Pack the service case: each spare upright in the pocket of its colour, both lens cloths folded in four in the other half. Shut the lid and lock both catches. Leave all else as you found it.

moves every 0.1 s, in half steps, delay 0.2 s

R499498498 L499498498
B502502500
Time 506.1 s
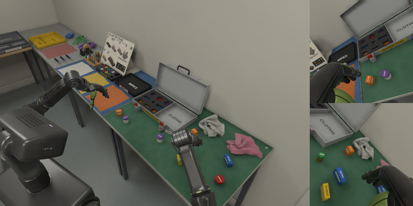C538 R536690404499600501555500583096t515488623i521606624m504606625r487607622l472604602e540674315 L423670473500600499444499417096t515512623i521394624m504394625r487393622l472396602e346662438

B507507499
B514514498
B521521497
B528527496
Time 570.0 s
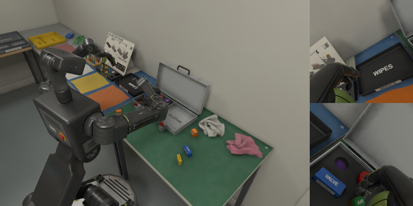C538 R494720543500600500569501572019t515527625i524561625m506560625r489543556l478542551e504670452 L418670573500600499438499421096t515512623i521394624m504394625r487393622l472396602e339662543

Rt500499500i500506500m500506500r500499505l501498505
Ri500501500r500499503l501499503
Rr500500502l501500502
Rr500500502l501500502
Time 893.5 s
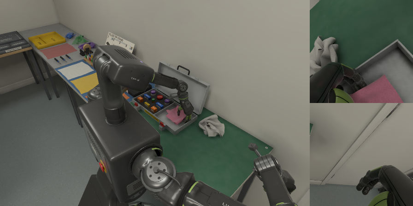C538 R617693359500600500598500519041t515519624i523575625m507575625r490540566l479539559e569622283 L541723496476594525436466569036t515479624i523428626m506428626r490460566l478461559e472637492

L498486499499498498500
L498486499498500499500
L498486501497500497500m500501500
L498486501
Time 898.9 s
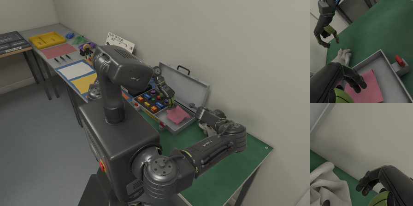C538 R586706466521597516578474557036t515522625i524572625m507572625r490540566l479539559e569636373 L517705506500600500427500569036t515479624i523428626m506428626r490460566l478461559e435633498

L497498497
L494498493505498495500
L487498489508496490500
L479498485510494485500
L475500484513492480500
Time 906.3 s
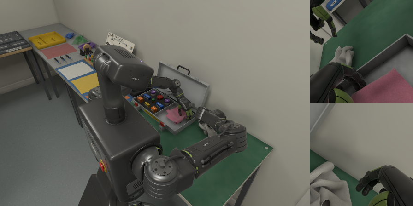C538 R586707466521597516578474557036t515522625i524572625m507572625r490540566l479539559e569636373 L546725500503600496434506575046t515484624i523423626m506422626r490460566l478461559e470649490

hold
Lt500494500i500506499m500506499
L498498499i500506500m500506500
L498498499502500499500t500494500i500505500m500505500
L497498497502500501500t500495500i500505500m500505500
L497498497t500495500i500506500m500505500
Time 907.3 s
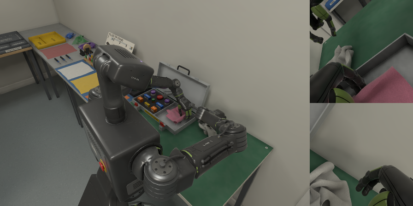C538 R586706466521597516578474557036t515522625i524572625m507572625r490540566l479539559e569636373 L546725500503600497434504575029t515477625i523433626m506432626r490460566l478461559e470648490

L498498499t500493499i500506500m500506500
L498500499502500501500t500493500i500506500m500506500
Lt500495500i500506500m500506500
L497498497502500501500t500494499i500506499m500507499
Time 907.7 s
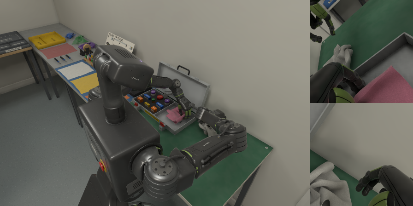C538 R586706466521597516578474557036t515522625i524572625m507572625r490540566l479539559e569636373 L545726501502600498434502575015t515469625i523440626m506439626r490460566l478461559e470648490

L498498499t500492499i500507499m500507499
L498498499501500502500i500507499m500507499
L496500499502500501500t500498499m500503499
L496500499502500501500t500495499i499503499m500504498
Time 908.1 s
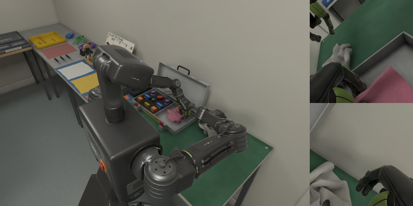C538 R586706466521597516578474557036t515522625i524572625m507572625r490540566l479539559e569636373 L545726501501600500434501575006t515466625i524446626m507444626r490460566l478461559e470647490

Lt501482495i497508497m499509496r500500498l501500499
L496500501501500502500t503471489i496513495m498515493r500500497l501500497
Lt504466484i495517492m498518490r500500497
Lt505466484r500500497l501500497
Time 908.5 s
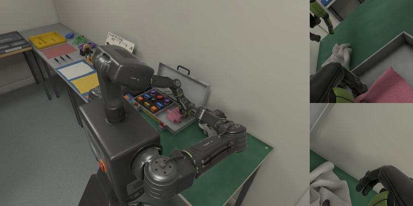C538 R586706466521597516578474557036t515522625i524572625m507572625r490540566l479539559e569636373 L545726501500600500434500575003t515464625i524448626m507445626r490460566l479461559e470647491

Lr500500497
L498498499i493515493r500500497l500500498
Li492514493r500500497l500500498
Li496517492l500499498
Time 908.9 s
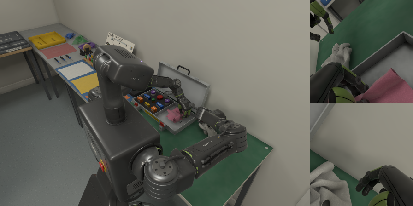C538 R586706466521597516578474557036t515522625i524572625m507572625r490540566l479539559e569636373 L545726501499600500434499575000t515463625i528450625m506446626r490460562l479461555e471647490

Lr500499497l500499498
Ll500499498
hold
Lr500499499l500499499
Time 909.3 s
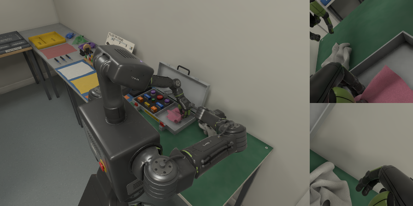C538 R585706466521597516578474557036t515522625i524572625m507572625r490540566l479539559e569636373 L545726501499600501434499575000t513462625i521447626m506447626r490460558l479460553e470647490

L497496497
L493490498503498497500r500498499
L489480499507496494500
L485468498509496489500
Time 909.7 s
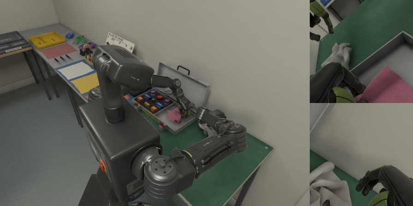C538 R586707466521597516578474557036t515522625i524572625m507572625r490540566l479539559e569636373 L545725501499600501434499575000t513462625i522447626m506447626r490459557l478459551e470647490

L481462497513494486500
L477458498515492486500
L479456498514492484500
L479456500514492484500
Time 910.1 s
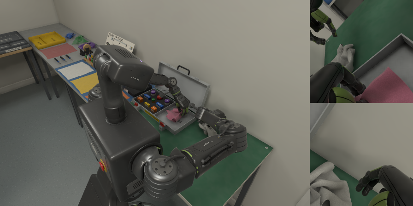C538 R586706466521597516578474557036t515522625i524572625m507572625r490540566l479539559e569636373 L542719502507599509431498572000t513462625i522447626m506447626r490457556l478459551e459642495

L477456500513492486500
L477456498513492486500e448468506
L474458497513490488500
L473458499514488490500
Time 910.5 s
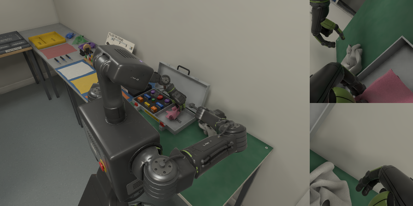C538 R586706466521597516578474557036t515522625i524572625m507572625r490540566l479539559e569636373 L537710503517596520426499568000t513462625i522447626m506447626r490457556l478459551e445636498

L469456500514486490500
L468458498514486490500
L468460498514484490500
L468460498514484492500
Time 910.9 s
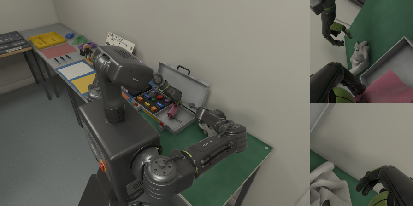C538 R586706466521597516578474557036t515522625i524572625m507572625r490540566l479539559e569636373 L531701504523592532420499560000t513462625i522447626m506447626r490457556l478459551e434629498

L468458498512484492500
L468458498512486492500
L466460499514486492500
L465464501514484492500
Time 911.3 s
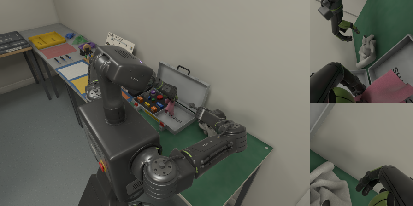C538 R586706466521597516578474557036t515522625i524572625m507572625r490540566l479539559e569636373 L525693505524587543414499551000t513462625i522447626m506447626r490457556l478459551e422626496

L461468502512482492500
L451474503511482495500
L445478505509480495500
L441482506508480498500
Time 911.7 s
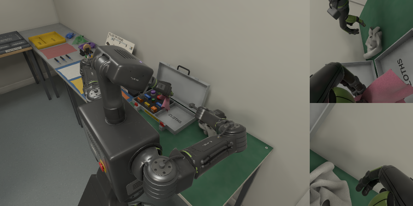C538 R586706466521597516578474557036t515522625i524572625m507572625r490540566l479539559e569636373 L517686506523581554408500540000t513462625i522447626m506447626r490457556l478459551e412627492

L441484506508480498500
L447488504508484498500
L455490502506486498500
L465490501506488498500
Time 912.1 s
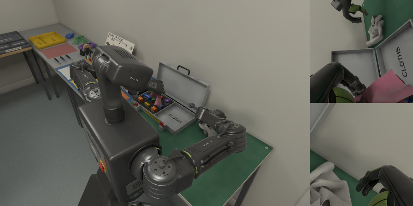C538 R585706466521597516578474557036t515522625i524572625m507572625r490540566l479539559e569636373 L504682508517577562403500526000t513462625i522447626m506447626r490457556l478459551e400629486

L475492501504492501500
L487496499502496501500
hold
hold
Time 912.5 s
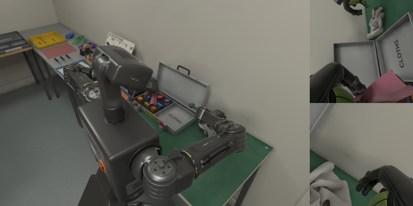C538 R586706466521597516578474557036t515522625i524572625m507572625r490540566l479539559e569636373 L497681509513574566402500519000t513462625i522447626m506447626r490457556l478459551e393629482

hold
hold
hold
hold
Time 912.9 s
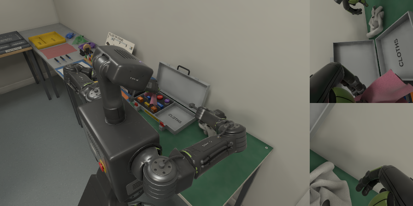C538 R586707466521597516578474557036t515522625i524572625m507572625r490540566l479539559e569636373 L497681509512574566402500519000t513462625i522447626m506447626r490457556l478459551e393629482

hold
hold
hold
hold
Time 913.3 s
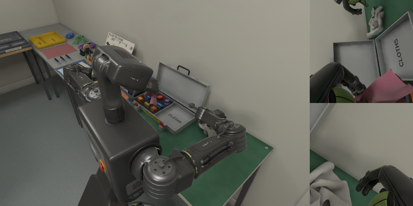C538 R586706466521597516578474557036t515522625i524572625m507572625r490540566l479539559e569636373 L497681509512574566402500519000t513462625i522447626m506447626r490457556l478459551e393629482

hold
L491498505
L480500512500502500500
L470502521500506500500
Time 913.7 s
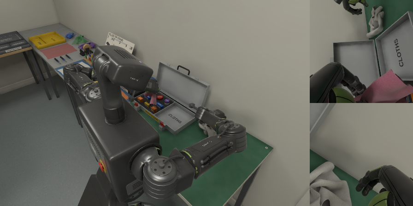C538 R586706466521597516578474557036t515522625i524572625m507572625r490540566l479539559e569636373 L497681509513574566402500519000t513462625i522447626m506447626r490457556l478459551e393629482

L464502527500508500500
L459504532500506500500
L459504532500506500500e472502473
L459504532500508500500
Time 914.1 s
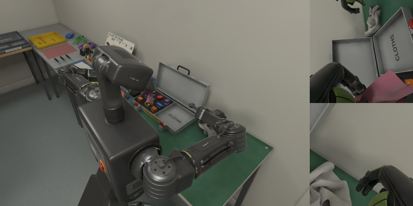C538 R585706466521597516578474557036t515522625i524572625m507572625r490540566l479539559e569636373 L491682515515575565403500523000t513462625i522447626m506447626r490457556l478459551e388629477

L465506530502508499500
L479518520503504503500
L496526507503502510500
L512536497504502515500
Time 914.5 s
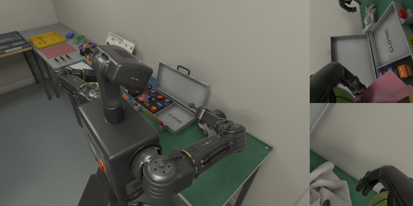C538 R586706466521597516578474557036t515522625i524572625m507572625r490540566l479539559e569636373 L483684522518574564404500528000t513462625i522447626m506447626r490457556l478459551e383629472

L524540489504502515500
L534534482502502514500
L540528479502502514500
L541526476502504514500
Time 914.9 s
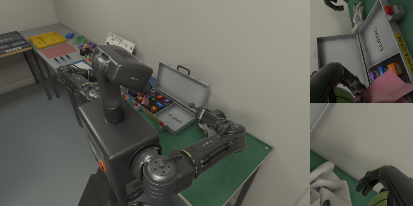C538 R586707466521597516578474557036t515522625i524572625m507572625r490540566l479539559e569636373 L486692522512574566405489529000t513462625i522447626m506447626r490457556l478459551e388628477

L541526476500504515500
L543524476499504513500
L545524475499504513500
L544522478497504513500
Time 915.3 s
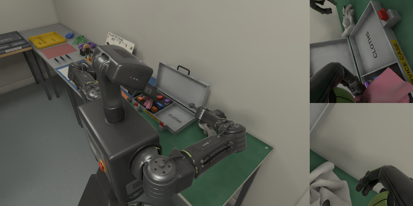C538 R586706466521597516578474557036t515522625i524572625m507572625r490540566l479539559e569636373 L494698517506575566407479532000t513462625i522447626m506447626r490457556l478459551e398629485

L544520479495504514500
L546520479493504512500
L548518478492504510500
L549516480491504511500e568498521
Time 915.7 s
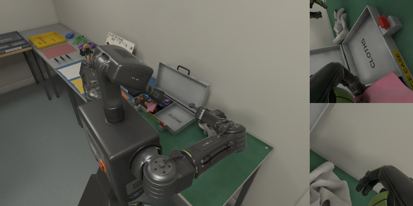C538 R586706466521597516578474557036t515522625i524572625m507572625r490540566l479539559e569636373 L504704513500577564411471535000t513462625i522447626m506447626r490457556l478459551e411629492

L547516481491504511500e571494518
L547516483491502511500
L547518481491502511500
L543516482491504511500
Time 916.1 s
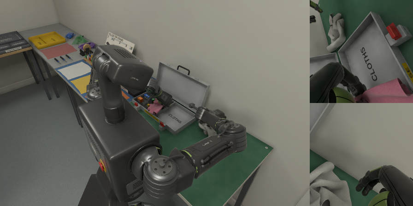C538 R586706466521597516578474557036t515522625i524572625m507572625r490540566l479539559e569636373 L513708510496581559414467539000t513462625i522447626m506447626r490457556l478459551e426629497

L536512486492504508500
L526508489495502505500
L516506491497502503500
L509502493
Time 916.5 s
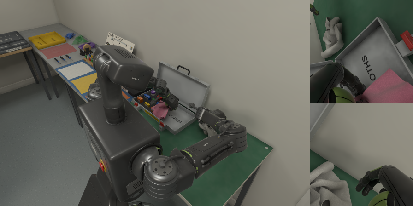C538 R586707466521597516578474557036t515522625i524572625m507572625r490540566l479539559e569636373 L523712506490584553418463544000t513462625i522447626m506447626r490457556l478459551e439629498

hold
hold
hold
hold
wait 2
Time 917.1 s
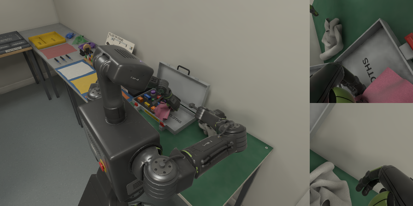C538 R586706466521597516578474557036t515522625i524572625m507572625r490540566l479539559e569636373 L524713506490585552419463545000t513462625i522447626m506447626r490457556l478459551e443630498

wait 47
L505498496498500501500
L513502494495502504500
L521504492493504504500
L525506491492504502500
L527508493490504503500
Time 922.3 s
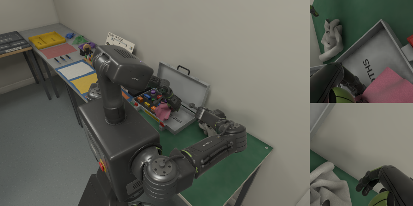C538 R585706466521597516578474557036t515522625i524572625m507572625r490540566l479539559e569636373 L526714505489586550420463546000t513462625i522447626m506447626r490457556l478459551e444630498

L529508492490504503500
L531508491491506505500
L528508490491506505500
L526508491488506503500
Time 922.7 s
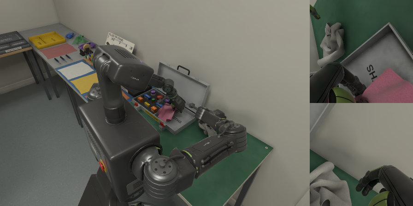C538 R586707466521597516578474557036t515522625i524572625m507572625r490540566l479539559e569636373 L532716504489589544422464551000t513462625i522447626m506447626r490457556l478459551e451632498

L525508493490504501500
L523508494490504501500
L522506496490506501500
L520506497490506503500
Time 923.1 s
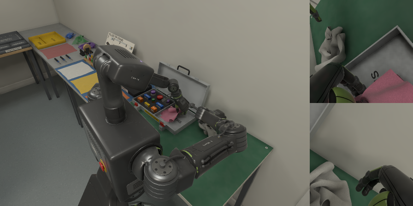C538 R586707466521597516578474557036t515522625i524572625m507572625r490540566l479539559e569636373 L538719502488592538425467557000t513462625i522447626m506447626r490457556l478459551e458634496

L519506495490506501500
L519504495490506501500
L519506495490506501500
L517504495492504500500
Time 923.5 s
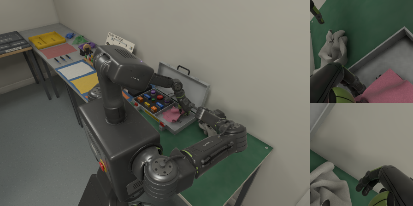C538 R586706466521597516578474557036t515522625i524572625m507572625r490540566l479539559e569636373 L543721501489595530428471563000t513462625i522447626m506447626r490457556l478459551e463638495

L513504496492504500500
L512500497
L507502496496502501500
hold
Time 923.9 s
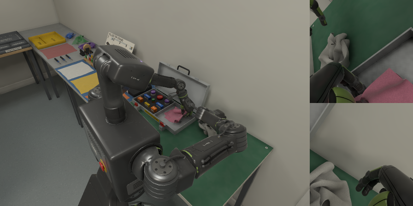C538 R586706466521597516578474557036t515522625i524572625m507572625r490540566l479539559e569636373 L547723501489596524430475567000t513462625i522447626m506447626r490457556l478459551e468642493

hold
hold
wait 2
L498498499493502498500t505468485m499516491
L496500501488502493500t504479491i500509496m500507495r500500502l500500501
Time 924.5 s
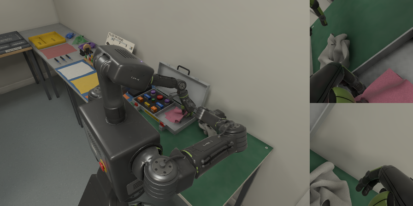C538 R586706466521597516578474557036t515522625i524572625m507572625r490540566l479539559e569636373 L547723501489597523431476568000t513462625i522447626m506447626r490457556l478459551e470643492

L494504502485502492500t502501498i502491500m500491499r500501503l500501503
L494504502483502492500t501517500i501480500m499485499r500502507l500501505
L496502501484502494500t501521501i500480500m500482500r500501505
L496502499486502494500t500517501m500486501
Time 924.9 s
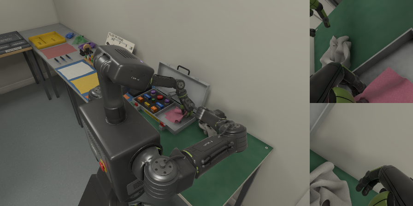C538 R586706466521597516578474557036t515522625i524572625m507572625r490540566l479539559e569636373 L547724501493598516431484570002t514461624i524445626m507444625r490458558l478459552e469645492

L496502499485502492500t500506500m500493500r500500502l500500502
L496502501485502492500m500498500
Lr500500502
L497498497498500499500r500501502l501501502
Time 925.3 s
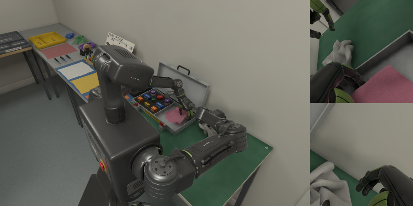C538 R586707466521597516578474557036t515522625i524572625m507572625r490540566l479539559e569636373 L547725501498600504431496572040t515481625i524426626m506426625r490459563l478460557e469649490

hold
hold
hold
hold
